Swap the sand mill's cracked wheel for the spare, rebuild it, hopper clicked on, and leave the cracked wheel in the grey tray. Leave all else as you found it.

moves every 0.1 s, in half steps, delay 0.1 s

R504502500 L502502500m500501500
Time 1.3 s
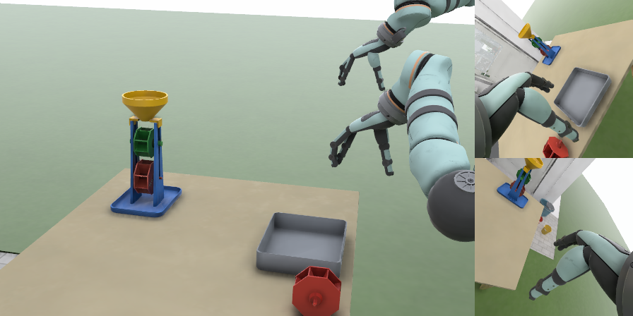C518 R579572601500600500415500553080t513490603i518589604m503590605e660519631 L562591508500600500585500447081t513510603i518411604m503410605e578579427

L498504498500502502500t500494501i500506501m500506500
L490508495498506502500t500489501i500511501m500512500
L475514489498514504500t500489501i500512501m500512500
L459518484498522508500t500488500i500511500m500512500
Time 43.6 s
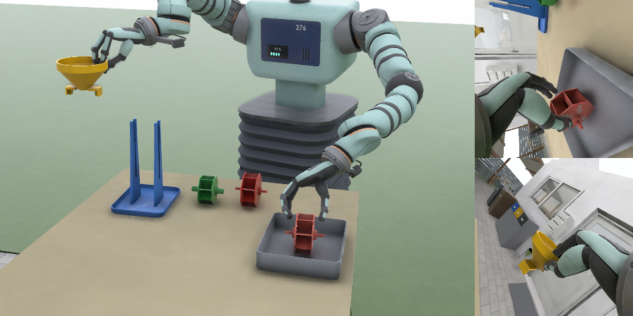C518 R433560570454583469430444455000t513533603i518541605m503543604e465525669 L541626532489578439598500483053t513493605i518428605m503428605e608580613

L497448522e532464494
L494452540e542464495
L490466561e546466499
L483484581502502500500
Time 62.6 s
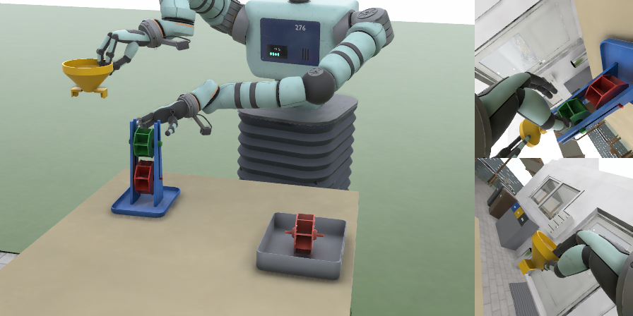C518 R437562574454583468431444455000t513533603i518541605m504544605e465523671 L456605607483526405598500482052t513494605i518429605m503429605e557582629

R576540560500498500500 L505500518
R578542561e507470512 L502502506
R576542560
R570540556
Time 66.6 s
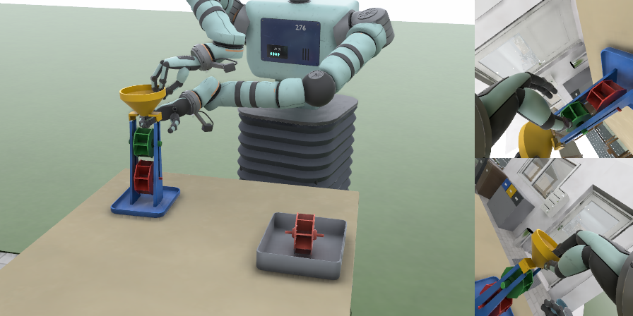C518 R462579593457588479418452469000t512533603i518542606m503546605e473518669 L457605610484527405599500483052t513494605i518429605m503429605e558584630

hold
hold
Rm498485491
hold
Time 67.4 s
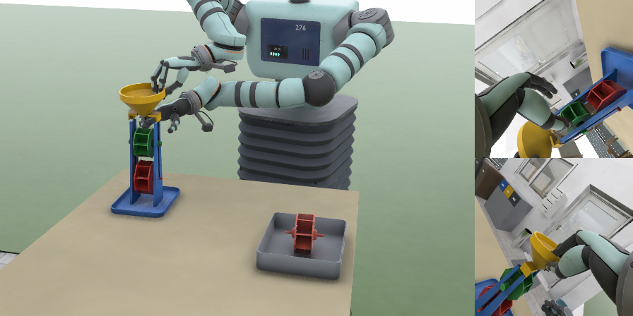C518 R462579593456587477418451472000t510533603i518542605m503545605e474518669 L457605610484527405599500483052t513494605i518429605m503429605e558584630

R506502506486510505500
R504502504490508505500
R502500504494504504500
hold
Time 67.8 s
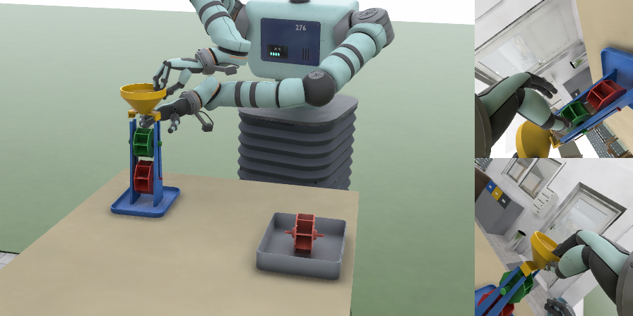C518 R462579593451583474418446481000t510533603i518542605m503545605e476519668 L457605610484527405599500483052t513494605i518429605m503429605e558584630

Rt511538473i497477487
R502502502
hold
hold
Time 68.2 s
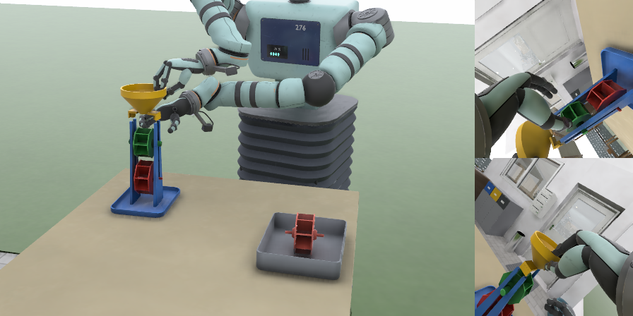C518 R462579593451583473418446482000t511533603i518542605m503545605e477519667 L457605610484527405599500483052t513494605i518429605m503429605e558584630

R500502502500496500500
R500502502500492500500
R500502502500488500500
R502502502500486500500
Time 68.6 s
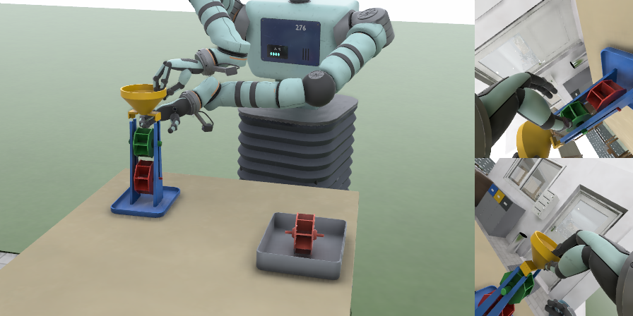C518 R462579593452583471419446478000t511533603i518542605m503545605e476519668 L457605610484527405599500483052t513494605i518429605m503429605e558584630

R502502502498488500500
R502502500498490500500
R502502500500492502500
hold
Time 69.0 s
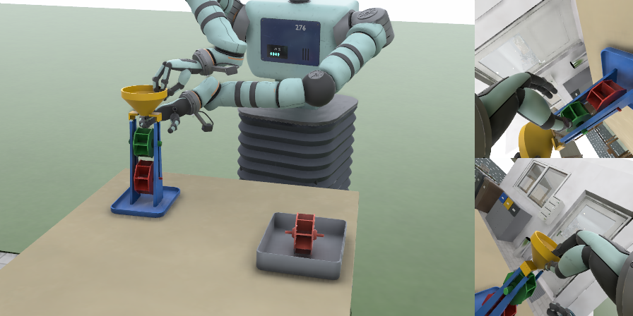C518 R462580593455583467421446471000t511533603i518542605m503545605e473517669 L457605610484527405599500483052t513494605i518429605m503429605e558584630

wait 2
R500502504
R500506504502500502500t511538472
R500512504
R500516502
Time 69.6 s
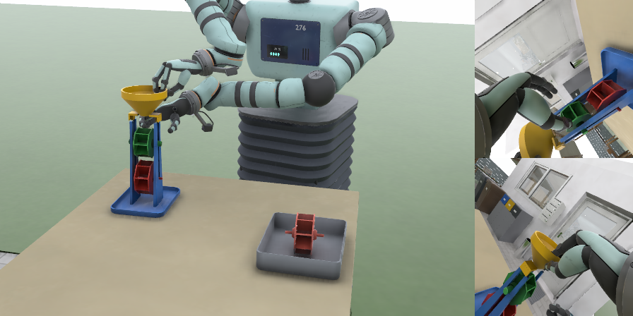C518 R462580593454583467422445470000t511533603i518542605m503545605e473517669 L457605610484527405599500483052t513494605i518429605m503429605e558584630

R500514502
R502510502e492502502
R502506502
hold
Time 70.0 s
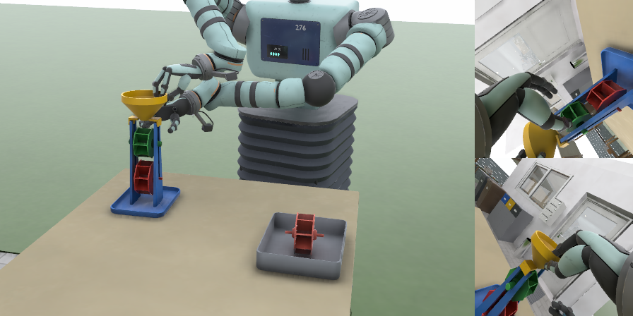C518 R462583593454583467422445470000t512533603i518542605m503545605e472519669 L457605610484527405599500483052t513494605i518429605m503429605e558584630

Rt512541467i496474484m501485491
Rt512544461i496470480m501483489
R500504502t510540471i497476486m501487492
Rt503515494i499491497m500495498
Rt500499500i500501500m500501500
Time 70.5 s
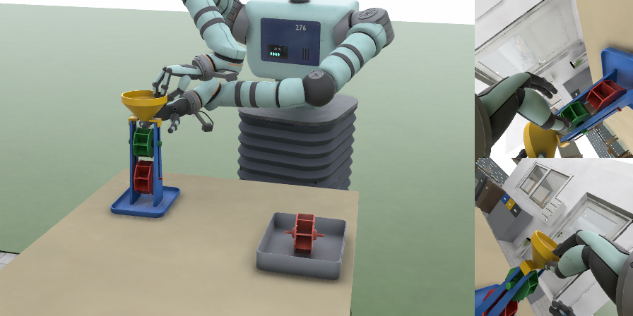C518 R462583593454582467422445470000t512533603i518542605m503545605e472520669 L457605610484527405599500483052t513494605i518429605m503429605e558584630

R500504502t500499500i500501500m500501500
R500504500t501499499i500503500m500503500
Rt501500499i500504500m500503500
R502502502500498498500t501496499i500510500m500506500
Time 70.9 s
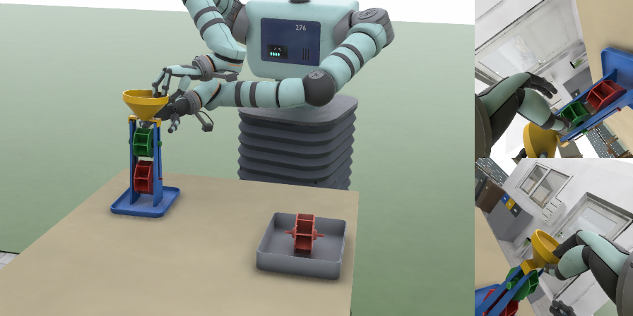C518 R462583593454583467422445470002t511529604i518542605m503547605e472520669 L457605610484527405599500483052t513494605i518429605m503429605e558584630

R502500502504498496500t501490500i500520499m500510500
R500494500507496492500t501485501i500525495m500515500
R498488500513494485500t501486501i500519498m500514500
R496484500519492479500t500492501i500508500
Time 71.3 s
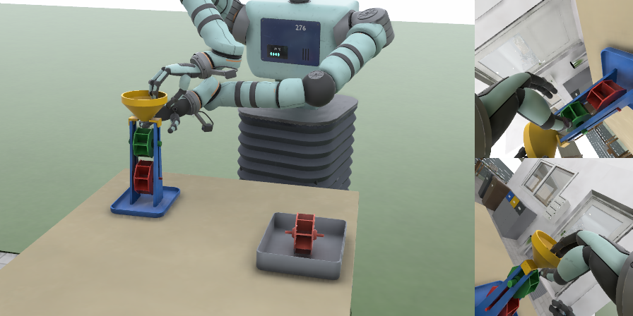C518 R462583593459586470420450466029t512519604i518563603m503559605e470519670 L457605610484527405599500483052t513494605i518429605m503429605e558584630

R496482498522490475500i500500502
R496482498524488472500
R496482498524488470500
R496482498524488470500
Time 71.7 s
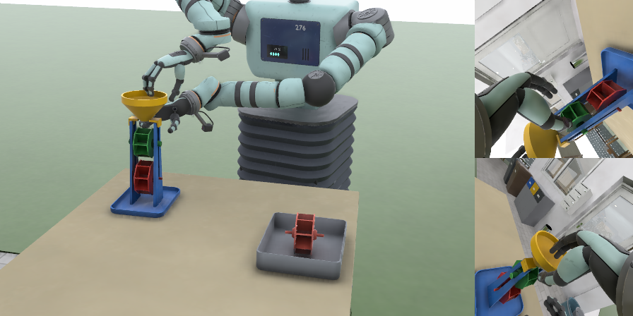C518 R462579593479596484416474453040t512513604i518566605m503566605e463517674 L457605610484527405599500483052t513494605i518429605m503429605e558584630

R496484498522490475500
R496486496519492479500t500504500i500498500m500497500
R485490491513494485500t500509500i500492500m500492500
R471498486506496492500t500513500i500488500m500488500
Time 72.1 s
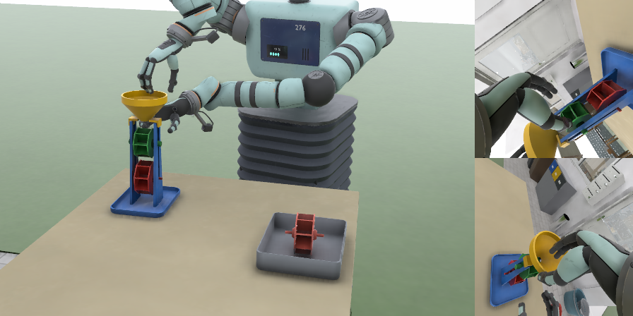C518 R461575592498600498417497445037t512515605i518565605m503564605e459518676 L457605610484527405599500483052t513494605i518429605m503429605e558584630

R463510480502498496500i500489500m500489500
R463524480t501512497i500493499m500496499 L500500500t500502500i500497500m500497500
R477546487t501500500i500499500m500499500 L500492492t500508500i500491500m500491500
R494562496t500502500i500496500m500495500 L499480480500502500500t500513500i500486500m500486500
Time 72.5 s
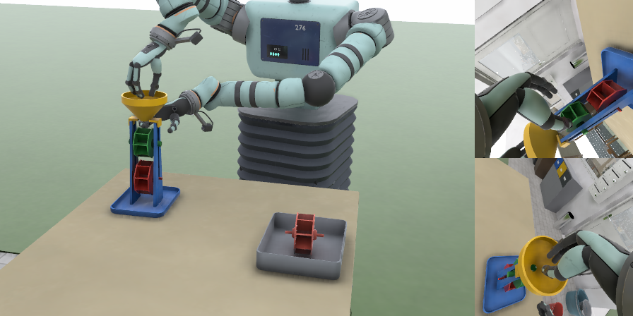C518 R453579588501600500418501443012t513528603i518553605m503554605e458523675 L457605610484527405599500483055t513494605i518427605m503427605e558584630

R502558502i500497500m500496500 L496464466t500514499i500487499m500486500
R502546502t500502500i500496500m500495500 L493454456502502502500i500492499
R502536502t500503500i500496500m500495500 L493458452
R502534504t500503500 L493470452
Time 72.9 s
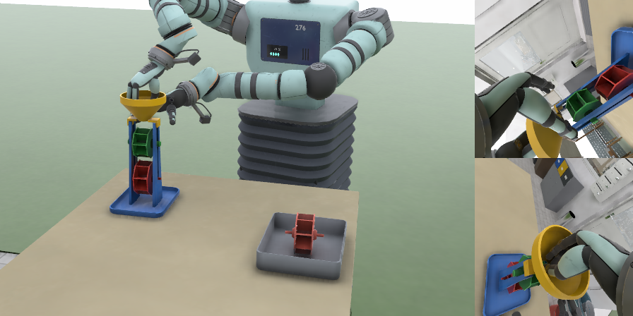C518 R452589587501600500418500443005t513530604i518550605m504546604e457529673 L455596602482528406598500481081t513509604i518413605m503412606e558578627

R500536504i500497500m500498501 L491488452e493462490
R500538502t500499502i500500501m500499502 L491504454
Rt500500502i500503501 L492512462
R502532502t500501501 L492514470t500498501i500504501m500502500
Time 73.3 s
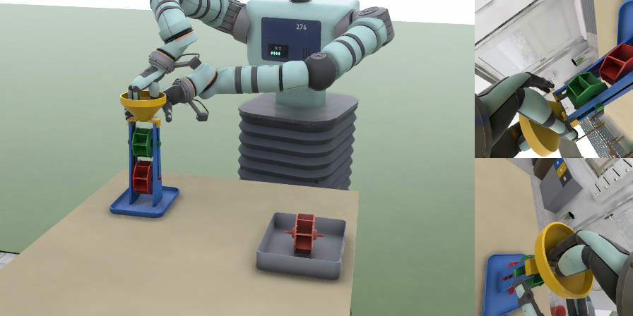C518 R452591587500600498418499443000t512534604i517544604m504540603e457531672 L454594592482528406598500481081t513510604i518412605m503412605e557573626

R502520502t501505499i500499500m500502502 L495508480t500493501i500506501m500508500
R502504504t501504498m500502501 L497504490t500489501m500511500
R502476504 Li500503500m500504500
R502446504 Lt500500501i499500500
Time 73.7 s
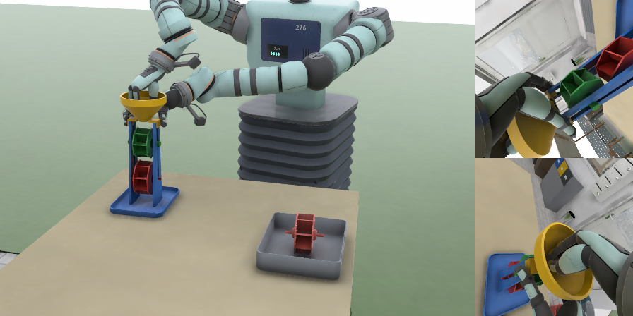C518 R452590587501600500418500443000t513536604i517545605m504541604e457530672 L453595589482528406598500481075t512505604i518417605m503418605e556572626

R504422508t501505498i500496499m500499500 Lt501480503i499515502m501508500
R505416518 Lt502457497i499532500m501518499
R504434538t500498500i500503500m499506501 Lt504438485i499542495m500523497
R504456560t500483502i500517501m499519502 Lm500522497
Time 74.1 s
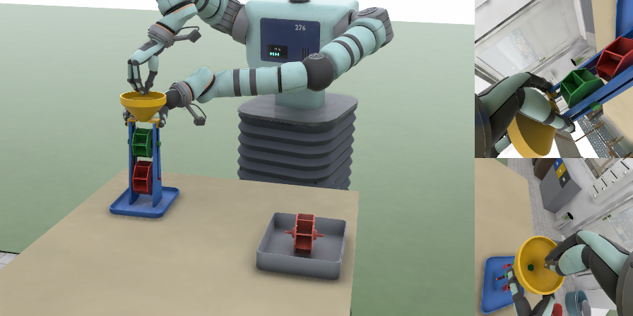C518 R453574589501600500418500443000t513536603i518544605m504542604e457522675 L453595589482528406598500481067t513499606i518420606m504420606e556572626

R503470584t500473501i501525501m500527501 L500498502t504441483i499543493m500523496
R504476604t500475500i500522500m500523500 L500496502m500524496
R505480608t500485499e455460581 L502494502
R504482602 L504494502
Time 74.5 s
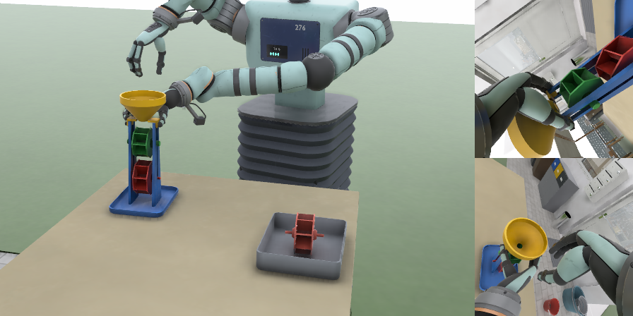C518 R453567608501600499418500443043t513512605i518568606m503568606e449511689 L452595589482528406598500481065t514497606i517420606m503420605e556572626

R505488576
R505494548
R505498522
L502500500
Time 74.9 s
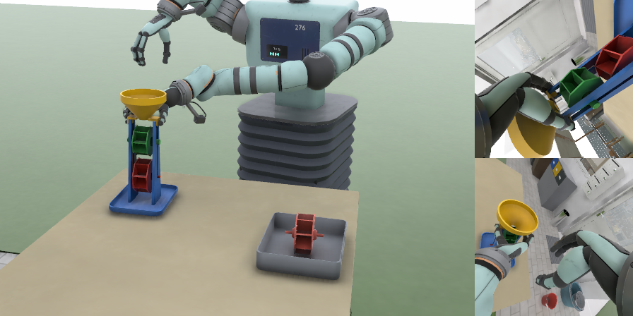C518 R454564622501600499418500443050t513508604i518570605m503571605e442506702 L453594589482528406598500481065t514498606i517420606m503420605e556572626

hold
R502502502
Lt502441483
hold
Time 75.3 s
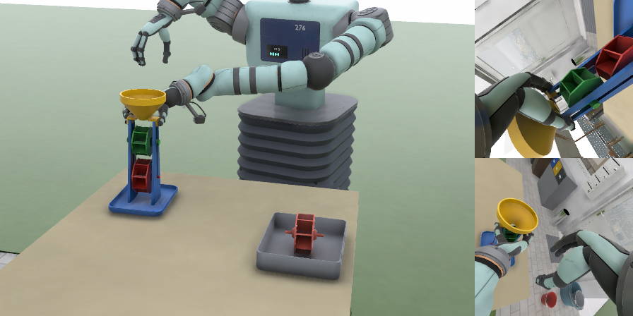C518 R454564622501600500418501443050t513508604i518570605m503571605e442506703 L452594589482528406598500481065t514498606i517420606m503420605e556572626

L504500502
R506502502 L506500502
hold
hold
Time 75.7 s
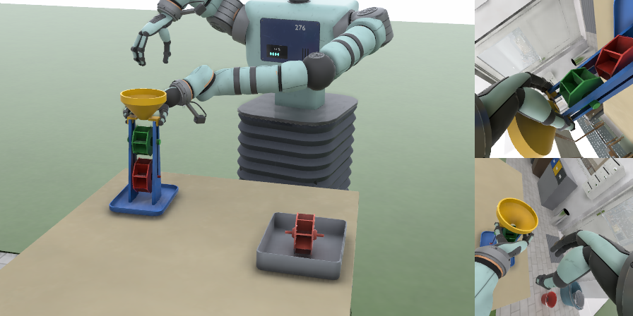C518 R454564622501600500418501443050t513508604i518570605m503571605e442506703 L453594589482528406598500481065t514498606i517420606m503420605e556572626

hold
L502502502t501441483
L502508502t499454491i500533497m501518498
L502510502t499484500i500511501m500506500
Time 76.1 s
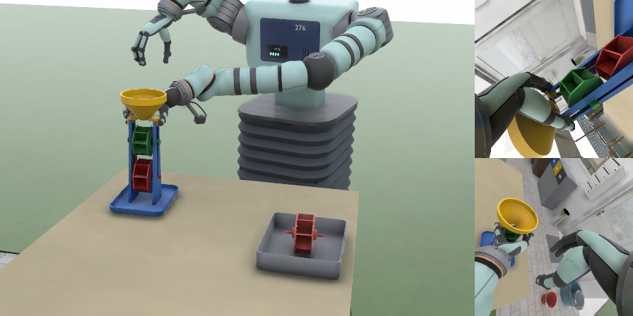C518 R454564622501600500418501443050t513508604i518570605m503571605e442506703 L453594589482528406598500481066t513498606i517420606m503420605e556572626

L504508502t501500500i500499500m500499500
Lt501500500i499498500
Lt501500500i500498500m500498500
Lt501501500i500499500m500498500
L502502502t501502500i500498500m500497500
L503498512
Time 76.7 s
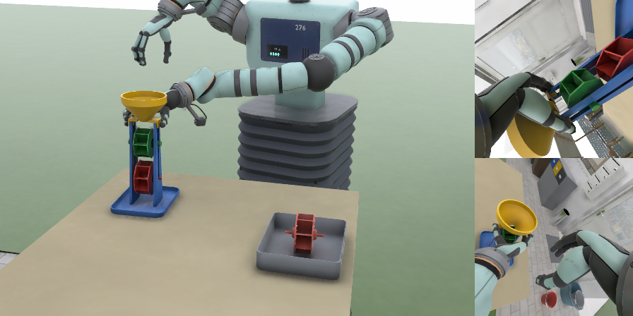C518 R454564623501600500418501443050t513508604i518570605m503571605e442506703 L453595589482528406598500481072t513501605i517416606m503417605e556573626

L506494526t501501500
L511490541i500501500
L513488553t500501500i501500500m500497500e506494494
L514490569t499503499i500498499
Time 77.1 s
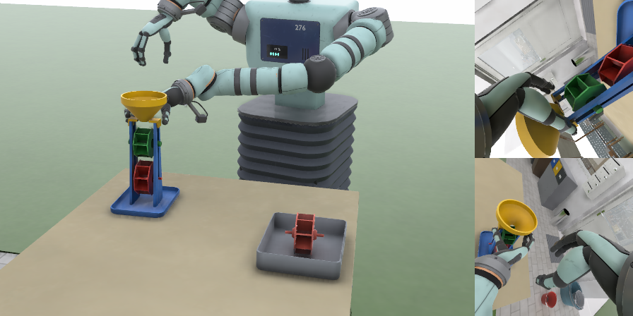C518 R454564622501600500418501443050t513508604i518570605m503571605e442506703 L454594594482528406598500481076t514503605i517415606m503415605e557574626

L515494579t499504499
L515496583t499504499
L515496579i500498500
L512500559t500502499
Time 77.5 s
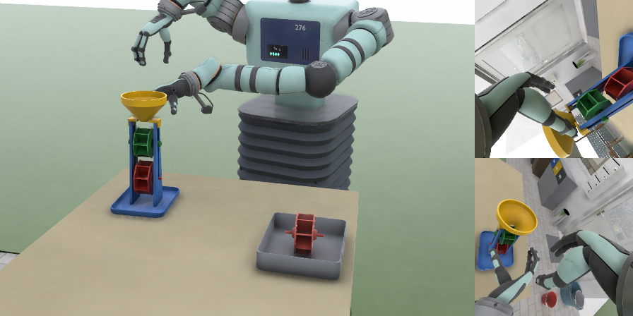C518 R454564623501600500418501443050t513508604i518570605m503571605e442506703 L457592611482528406598500481081t513507604i517414605m503412605e558578627

L506500536e492498504
L505500518
hold
hold
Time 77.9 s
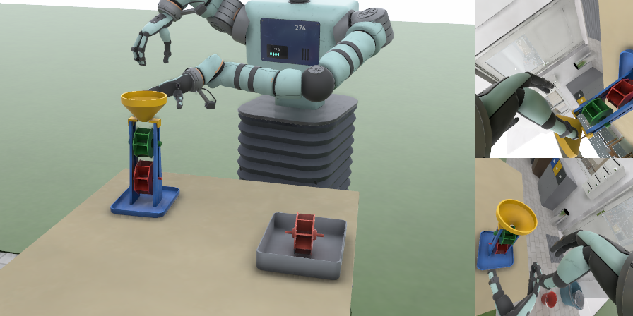C518 R454564623501600500418501443050t513508604i518570605m503571605e442506703 L458592620482528406598500481081t513509604i518412605m503412605e557581629

L502502500
hold
hold
L502502500
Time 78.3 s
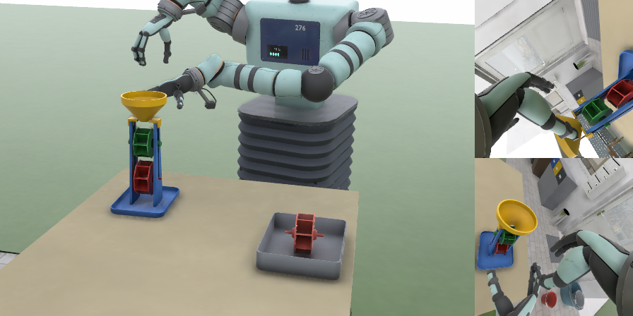C518 R454564623501600500418501443050t513508604i518570605m503571605e442506703 L458592620482528406598500481081t513509603i518412605m503412605e557581629

hold
L502502500
hold
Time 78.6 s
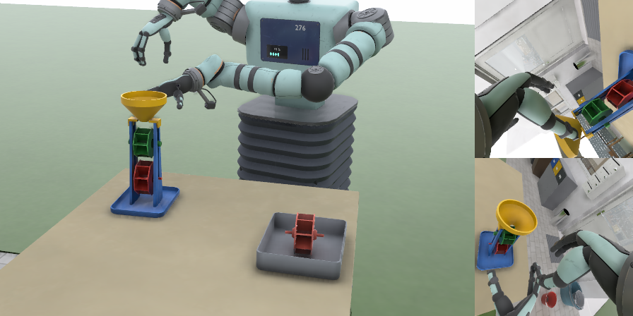C518 R454564623501600500418501443050t513508604i518570605m503571605e442506703 L458592620482528406598500481081t513509603i518412605m503412605e557581629

hold
hold
hold
hold
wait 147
done
